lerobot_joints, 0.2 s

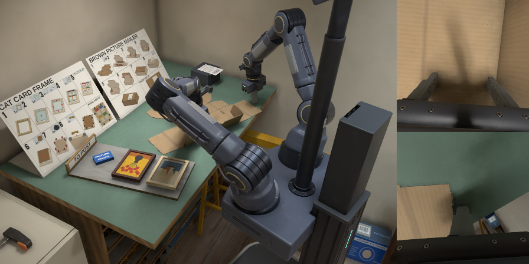R joints -5 36 -34 97 -11 42 -3, 451 -392 901, -3 -13 -99, -18 -97 14, 0. L joints -1 65 39 81 -48 57 -45, 495 -69 897, -5 -26 -96, -98 18 0, 90. Torso joints 538. Base. Camera -393 897 1803, 56 -59 -58, -73 -68 0
{"right_j1.pos": -4.7, "right_j2.pos": 36.4, "right_j3.pos": -33.5, "right_j4.pos": 97.4, "right_j5.pos": -10.7, "right_j6.pos": 42.3, "right_j7.pos": -3.4, "right_grip.pos": 0, "left_j1.pos": -1.4, "left_j2.pos": 64.6, "left_j3.pos": 39.5, "left_j4.pos": 81.4, "left_j5.pos": -48.2, "left_j6.pos": 56.8, "left_j7.pos": -44.6, "left_grip.pos": 82, "t1.pos": 538.2, "forward.pos": 0.0, "left.pos": 0.0, "turn_left.pos": 0.0}

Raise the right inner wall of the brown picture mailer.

{"right_j1.pos": -4.2, "right_j2.pos": 37.4, "right_j3.pos": -33.2, "right_j4.pos": 97.6, "right_j5.pos": -10.5, "right_j6.pos": 41.1, "right_j7.pos": -3.4, "right_grip.pos": 0, "left_j1.pos": -1.3, "left_j2.pos": 65.5, "left_j3.pos": 38.8, "left_j4.pos": 81.6, "left_j5.pos": -48.8, "left_j6.pos": 55.8, "left_j7.pos": -44.4, "left_grip.pos": 82, "t1.pos": 537.5, "forward.pos": 0.0, "left.pos": 0.0, "turn_left.pos": 0.0}
